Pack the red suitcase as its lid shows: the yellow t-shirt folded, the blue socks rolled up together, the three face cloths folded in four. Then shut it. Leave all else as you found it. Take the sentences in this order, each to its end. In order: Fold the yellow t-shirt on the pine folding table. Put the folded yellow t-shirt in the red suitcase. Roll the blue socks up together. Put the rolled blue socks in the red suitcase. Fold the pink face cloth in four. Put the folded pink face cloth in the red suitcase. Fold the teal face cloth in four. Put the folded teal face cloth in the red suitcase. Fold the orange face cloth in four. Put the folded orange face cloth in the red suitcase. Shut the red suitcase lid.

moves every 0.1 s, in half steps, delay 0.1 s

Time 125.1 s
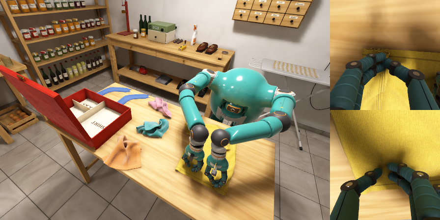C538 R543674359501600499587499450010t500486646i512513646m488513647e536612434 L568669338509595470414522546000t500507644i512492646m488493645e633611380

Rt500498500 Lt500509501i500493500m500492501
Lt500502500i500497500m500497500
hold
Ri500501501m500501500 Lm500501500
R497510501t500499501m500501500
hold
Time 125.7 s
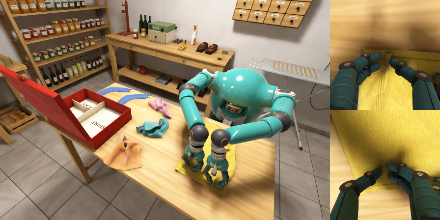C538 R543674359501600499587498450010t500485645i512513647m488513646e536612434 L568669338509595470414522546017t500517645i512483646m488484647e633611380

Ri500502501 Li500501500
Rt500499501
R499500502 L498492499501500503500
R499482502502500501500 L497474501506502507500
R501464503i500501500 L500460504513500510500
R505454504502496501500t500501500 L506458507516498512500
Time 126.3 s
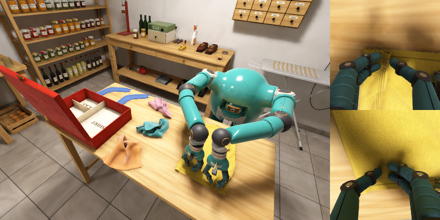C538 R543672360501600500587499450011t500485646i512514647m488513647e536611434 L567667338506596472414520547016t500517645i512484646m488484647e634610380

R508460515502492501500i500499499 L516466512515496509500
R516470527502488501500 L532474517515494505500
R525474540500486500500 L547480526514490502500
R534478551500484500500e463470536 L563482536513488501500
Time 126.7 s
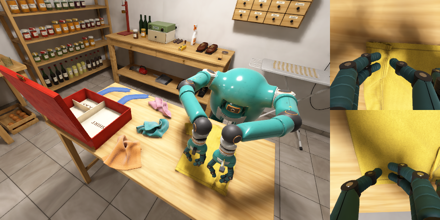C538 R545664363500600501589500455010t500486646i512513647m488513647e535607436 L571659341500599483412508546016t500517645i512484646m488484647e641606376

R538482560500484500500 L573486543513490501500
R545486565500484500500 L578488545515490500500
R547490566502484501500 L577492549515488500500
R546494563503484499500 L573496552513488500500e576488484
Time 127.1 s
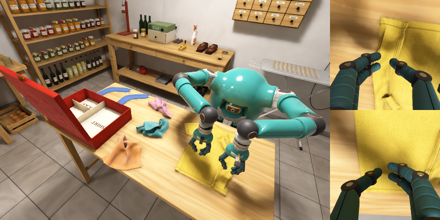C538 R553660375500600500594500466010t500486646i512513646m488513647e526601445 L586656350500600492408503540016t500517645i512484646m488484647e659603369

R543496560501484498500 L566498553512488499500e570488491
R541498554501482498500 L557498553507484499500e562488496
R538500551503480499500 L553502553504480500500
R539500549502480501500e494488513 L551502552503480499500
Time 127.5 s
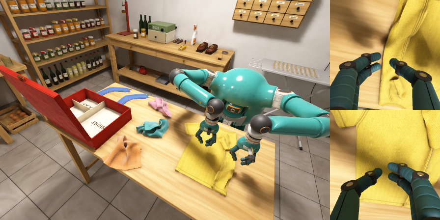C538 R564659389500600500598500480010t500486646i512513646m488513647e521598451 L601655363500600499404500528016t500517645i512484646m488484647e677600367

R539500549500478500500e494488513 L551500552503480499500
R541502550501478498500e496492509 L552498555500478500500
R539502549501480498500 L551500557500478500500
R542500548502480501500 L548500558501480498500
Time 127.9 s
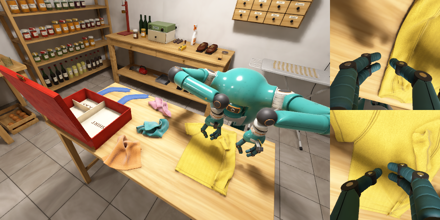C538 R571659399500600500600500494010t500486646i512513646m488513647e520597453 L611655373500600499401500515016t500517645i512484646m488484647e686598367

R538500542502480501500 L543500551503482499500
R529500533500484500500 L533500542503486499500
R517500521501492498500 L521500525501490498500
L508500511
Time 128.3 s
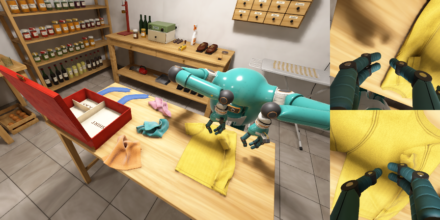C538 R579659408500600500600500508010t500486646i512513646m488513647e520596454 L621655384500600500400500501016t500517645i512484646m488484647e694597368

hold
R501500498500500500500
hold
R492500494500496500500t500493499i500506500m500506500 L496500503500496500500t500503500i500496500m500496500
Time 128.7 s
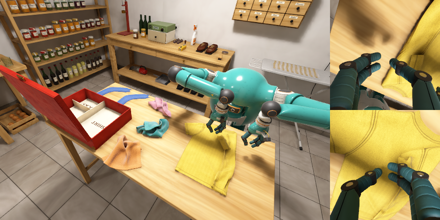C538 R580659409500600501600500509010t500486646i512513646m488513647e520596454 L621655385500600499400500500016t500517645i512484646m488484647e694597368

R477500483500490500500 L493500506500490500500
R463500470500484500500t500495500 L489500508500484500500
R453500458500478500500e494508504 L488500512500478500500
R449502454500476500500e494508504 L486498516500474500500
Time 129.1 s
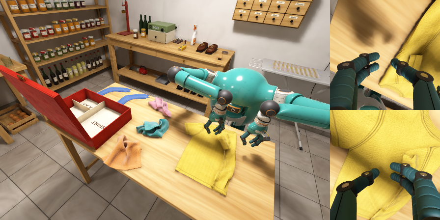C538 R575658405500600501599500516021t500480645i512518646m488518647e520597454 L620655386500600499400500493022t500520645i512481646m488481647e692596368

R449500454498476499500i500501500e495510502 L483498517502472501500
R448502456498476499500 L482500516502472501500
R450502457499474502500 L483500517500474500500e479486503
R451502458499474502500 L483500517500474500500
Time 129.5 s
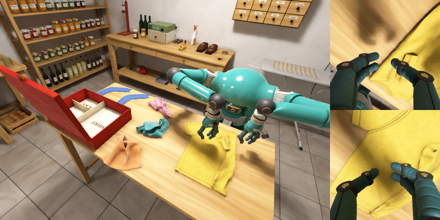C538 R564659395501600500594499533023t500479646i512519646m488519647e519600454 L617655390500600500404500473023t500520645i512481646m488480647e688595368

R456500457499474502500 L482500516500474500500
R457502460498474499500 L480500515500474500500
R457504460498474499500 L479498517500472500500
R459504461499476502500 L481500518500472500500
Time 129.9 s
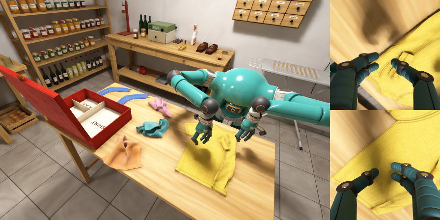C538 R553659385501600500585499553023t500479646i512520646m488519647e520603451 L612655393500600500412500452023t500520645i512481646m488480647e682593369

R462502463499476502500e512506484 L481500518500474500500
R464502463497476501500e512504484 L479500517500474500500
R464504463498476499500e514504484 L477500516500472500500
R466508464500478500500 L477502516500472500500
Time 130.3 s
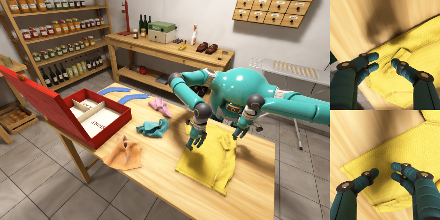C538 R545660377500600500574500567023t500479646i512520646m488519647e523605447 L608655397500600500424500436023t500520645i512481646m488480647e676591370

R469508463500480500500 L476500518500474500500
R470512466500482500500 L476500518500474500500
R470514469500482500500 L476502518500474500500
R470516469500482500500 L475502519500474500500
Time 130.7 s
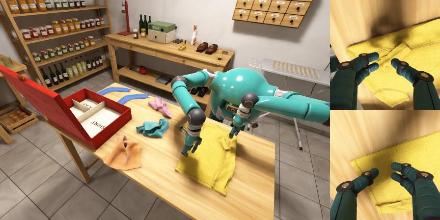C538 R539662371501600501565499576023t500479646i512520646m488519647e526607443 L603655400500600500436500423023t500520645i512481646m488480647e671590371

R472518469500480500500 L474502519502472501500
R474520470500480500500 L474504519502472501500e470488512
R476522471500482500500 L474504519500474500500
R479520475500484500500 L475502517500478500500
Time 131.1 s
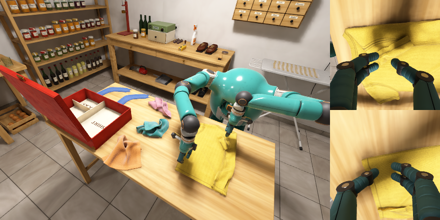C538 R532666363501600502552498585023t500479646i512520646m488519647e534612436 L597656405500600500455500411023t500520645i512480646m488480647e663588373

R485514480499486502500 L481502513500482500500
R491508487499492502500 L488502508500488500500
hold
hold
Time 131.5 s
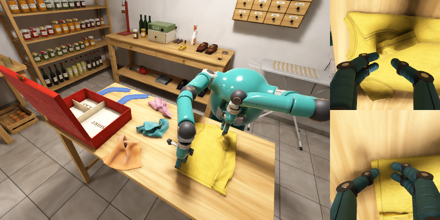C538 R529669360501600502545497589023t500479646i512520646m488519647e539614432 L593656407500600500466500406023t500520645i512480646m488480647e660587375

R500500500
hold
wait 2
L502498501
hold
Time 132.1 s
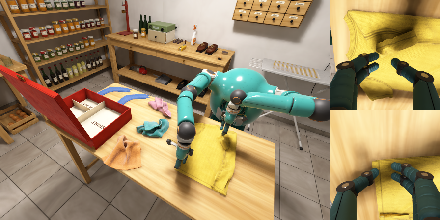C538 R529669360501600502545498589023t500479646i512520646m488519647e539614432 L593656407500600500466500406023t500520645i512480646m488480647e660587375

hold
hold
R493512506498496499500
R488520512498492499500
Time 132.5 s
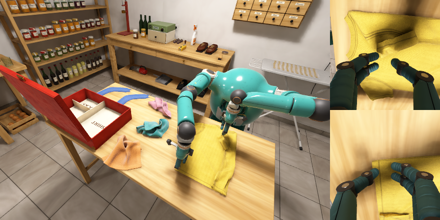C538 R529669360501600502545498590023t500479646i512520646m488519647e539614432 L593656408500600500466500406023t500520645i512480646m488480647e660587375

R489516510
R496506503
hold
hold
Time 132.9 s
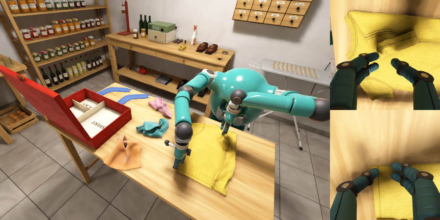C538 R527672361501600501542498591023t500479646i512520646m488519647e535615435 L593656407500600500466500406023t500520645i512480646m488480647e660587375

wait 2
R500502500
R500504500
R500508500
R500508500
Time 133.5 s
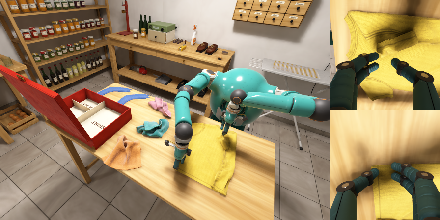C538 R527672361501600502542498591023t500479646i512520646m488519647e535616435 L593656407500600500466500406023t500520645i512480646m488480647e660587375

R500506500
R500506500
R500508500
hold
hold
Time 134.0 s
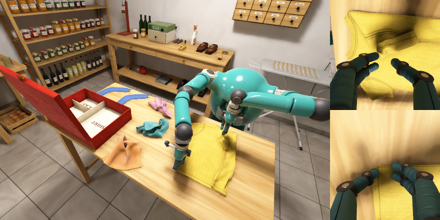C538 R527673361501600501542499591022t500480645i512520646m488519647e535616435 L593656408500600500466500406023t500520645i512480646m488480647e660587375

hold
Rt500499500
R499508502503500499500
hold
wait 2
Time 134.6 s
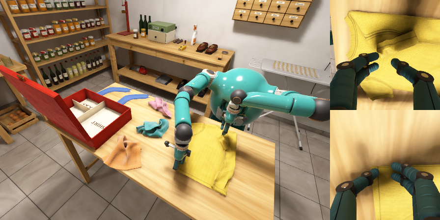C538 R527674361501600501542498591023t500480645i512520646m488519647e535616434 L593656408500600500466500406023t500520645i512480646m488480647e660587375

R501506503500500500500
R501508503499500502500t500499501
Rm500501500
R500508500500500500500
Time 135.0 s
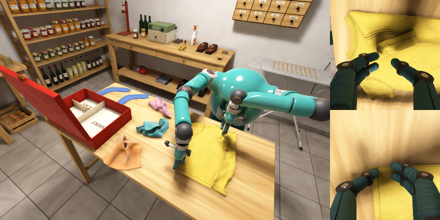C538 R527674361500600500542500591023t500479645i512520646m488519646e534616435 L593656408500600500466500406023t500520645i512480646m488480647e660587375

hold
hold
Rt500503500i500496500m500497500
Rt500505500m500496500
Ri500495500
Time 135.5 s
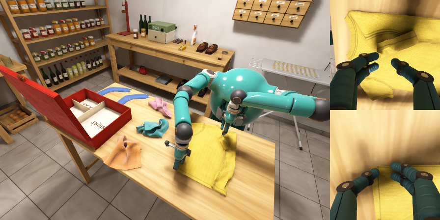C538 R527674361500600500542500591020t500481645i512518646m488518646e534616436 L593656408500600500466500406023t500520645i512480646m488480647e660587375

Rt500505500i500495500m500496500
Rt500504500i500495500m500496500
Rt500504500i500495500m500496500
Rt500504500i500495500m500496500
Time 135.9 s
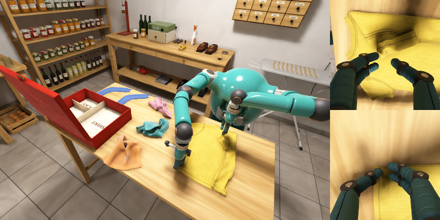C538 R527674361501600500542500591009t500487645i512513647m488514646e534616436 L593656408500600500466500406023t500520645i512480646m488480647e660587375

Rt500504500i500495500m500496500
Rt500504501i500495500m500496501
R499510502t500504501i500495500m500496501
Rt500504500i500494500m500495500
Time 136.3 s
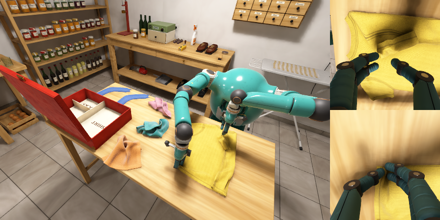C538 R527673361501600500542500591000t500491646i512507647m488511647e533616436 L593656408500600500466500406023t500520645i512480646m488480647e660587375

R499510502t500501500i500494500m500494500
Ri500493499m500493499
R498510499t500507497i500493496m500494497
R498508499t500518491i500486492m500487493
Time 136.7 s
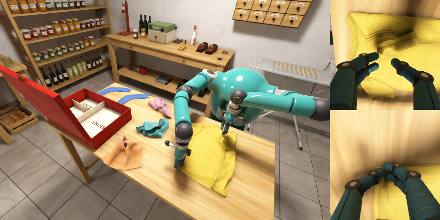C538 R527673362501600500542500591000t500491646i512505648m488508647e533616436 L593656408500600500466500406023t500520645i512480646m488480647e660587375

Rt500526485i500479488m500481490
R499508502t500527484i500477487m500480490
Ri500477487
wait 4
R499510502
hold
hold
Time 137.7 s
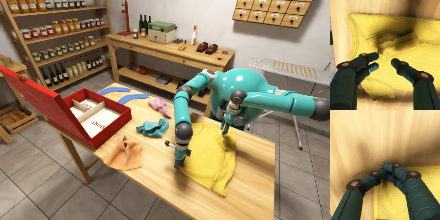C538 R527674361501600500542500591000t500495645i512504647m488505646e533616436 L593656408500600500466500406023t500520645i512480646m488480647e660587375

R497506501500500500500 L484502506500494500500
R499504502498500499500 L468502516500490500500
R499500502496500498500 L453502525500486500500
R499496502494500499500 L445502528500484500500
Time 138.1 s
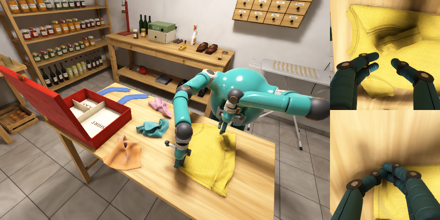C538 R527673361501600499542501591000t500495645i512504647m488505646e532616436 L589656410500600500471500404023t500520645i512480646m488480647e656587376

R500494500494500499500 L443504528500482500500
R500492500495502497500 L443506528498482499500
R500492500495502497500 L441508528498482499500
R499494502494500499500 L441508528500482500500
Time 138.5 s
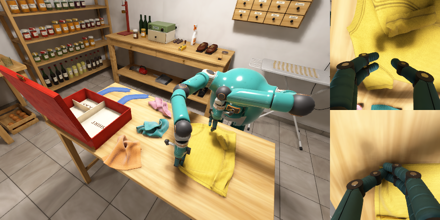C538 R527672361502600494543505590000t500496644i512504647m488505646e528615440 L575657417501600500485500401023t500520645i512480646m488480647e641588383

R499494502492500498500 L443508528500480500500
R500496500492502498500 L443508527500482500500
R500496500493502497500 L443510527499488502500
R500498500493502497500 L443514527501492503500
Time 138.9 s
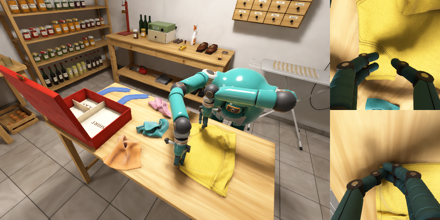C538 R527671361503599489543509590000t500496644i512504647m488505646e525615442 L564659422501600500497500400023t500520645i512480646m488480647e632589389

R500498500493502497500 L443516527
R501498503494502499500 L445518528500496500500
R501498503492504498500 L445520528500496500500
R501498503493504497500 L446522526
